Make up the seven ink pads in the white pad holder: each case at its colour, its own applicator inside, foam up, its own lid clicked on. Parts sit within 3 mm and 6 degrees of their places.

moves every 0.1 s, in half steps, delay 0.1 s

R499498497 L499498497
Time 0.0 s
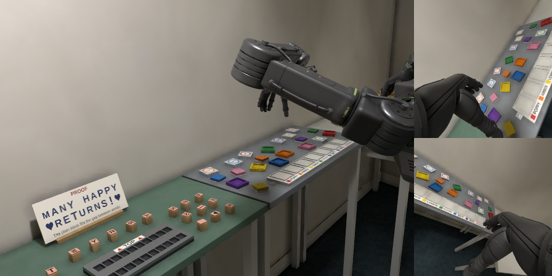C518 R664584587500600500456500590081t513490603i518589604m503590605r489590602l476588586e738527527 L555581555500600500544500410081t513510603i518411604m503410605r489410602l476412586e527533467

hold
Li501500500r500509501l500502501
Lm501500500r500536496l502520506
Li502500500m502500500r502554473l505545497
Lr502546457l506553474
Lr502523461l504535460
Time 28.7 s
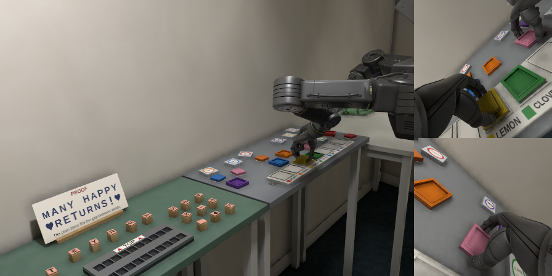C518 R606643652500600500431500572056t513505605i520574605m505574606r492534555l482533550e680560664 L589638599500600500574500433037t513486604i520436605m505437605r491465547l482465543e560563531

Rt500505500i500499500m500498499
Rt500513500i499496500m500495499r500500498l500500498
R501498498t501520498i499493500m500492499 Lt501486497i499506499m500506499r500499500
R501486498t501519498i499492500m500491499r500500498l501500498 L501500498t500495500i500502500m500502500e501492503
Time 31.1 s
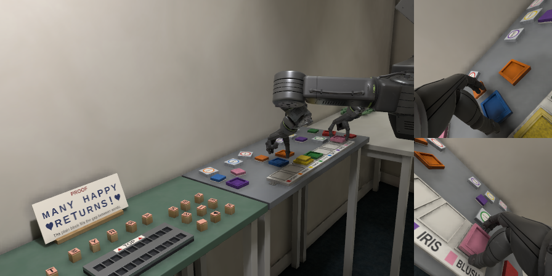C518 R643638659500600500426500567053t513507605i520573606m505573605r492535548l482534543e727565665 L567636607500600500566500425068t512501605i520421605m505420605r492466555l482467549e559559525

R498500499502498501500 L498508499l500500501
R497504501502496501500 L498518499
R498508499 L499530497
R498510499 L501536498t500498500i500503500m500503500
R498508496500498500500 L501534498t500496500i500505500m500505500
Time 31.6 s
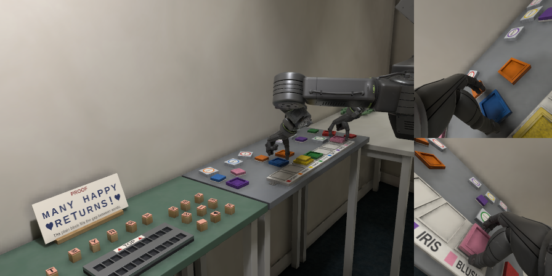C518 R642639659500600501425500566053t513507605i520573606m505573605r492535548l482534543e727566665 L566639607500600500566500425068t512501605i520421605m505420605r492466555l482467550e559561526

L501526498t500496500m500505500
R501500498 L501516498t500496500i500505500m500505500
R504500501 Lt500496500i500505500m500505500
R503500499 Lt500496500i500505500m500505500
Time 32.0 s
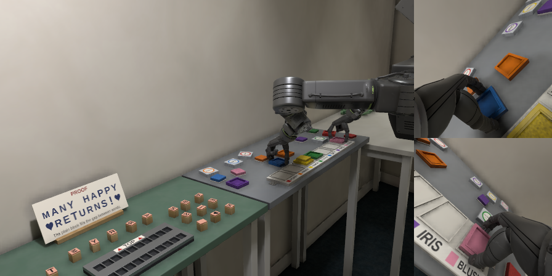C518 R642640659500600500425500566053t513507605i519573606m505573605r492535548l482534543e726566665 L566643608500600500566500425058t512497605i520427605m505426605r492466555l482467550e559564527

R501502498t500519498i501491500r500501499l500501499 Lt500501500i500501500m500505500
Lt500494500i500502500m500502500l500500499
Lt501486500i499505500m500504500r500500498l500500498
Lt501479499i499509500m500507499l501500498
Lr500500497l501500498
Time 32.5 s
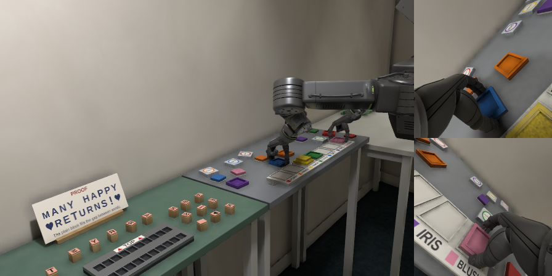C518 R642640659500600501425500566053t513507605i521573606m505573605r492536547l482535542e726566665 L566643608500600500566500425054t513495605i520428605m505428605r492466555l482467549e559564527

Lt501481498i499510499m500510498l501500498
Lr500500498
Rt500514499i499493500m499492499 L501498498r500500498l500500498
Rt500505500i500498500m500497500 L501486498r500500498l500500498e500486500
R499498497t500499500i500501500m500501500 L506472499e500474500
Rt500499500i500502500m500502500 L518452505500498500500m500509499r500500498l500500498
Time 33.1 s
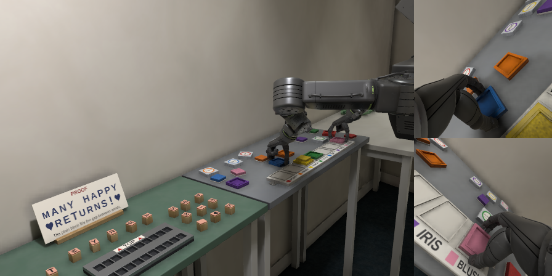C518 R642640659500600501425500566054t513506605i520573606m505573605r492536547l482535542e726566665 L566643608500600500566500425053t513494605i520429605m505429605r492467551l482467546e559562527

Rt500499500i500502500m500502500 L539440513
R501496498t500498500i500503500m500503500 L566442526500496500500
R503492499t500494500i500506500m500505500r500499501l500500501 L594450539500494500500t500481498r500499498l500499499e520478568
R502480501i500505500r500498503l501498502 L619468549500494500500e530490593
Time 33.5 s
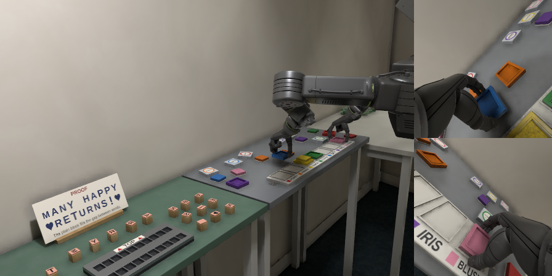C518 R642640659500600501425500566059t513504605i521576606m505576605r492536547l482535542e726565665 L573634610500600500567500426053t513494605i520429605m505429605r492467549l482467544e560558531

R502468508i500502500r500499505l500499503 L634482554500494500500e543496614
R501464534500494500500i499500500r500499504l501498505 L644490558500494500500e559480629
R504470567500488500500 L644496558500494500500e580466641
R505480594500482500500r500500502 L638502556500492500500r499499499l500499499e589472634
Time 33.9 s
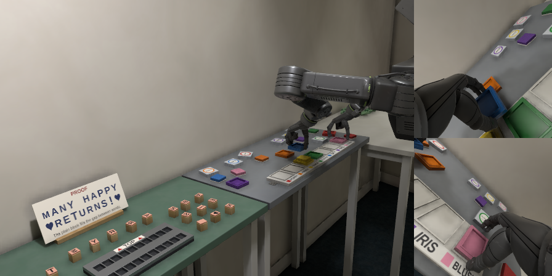C518 R642636662500600500424500565068t513499605i520580606m505579605r492534551l482533546e730564664 L593631619500600500569500428053t512494605i520429605m505429605r492466548l482466543e568555550

R506490609500478500500l500500502 L626508551500492500500e587494616
R504494615500476500500r500500502e515500491 L603520541501492498500e573516590
R504496615502476501500e503500499 L577530529501494498500e561518568
R503496612501474503500r500500502l500500501 L545534515501494498500e541516543
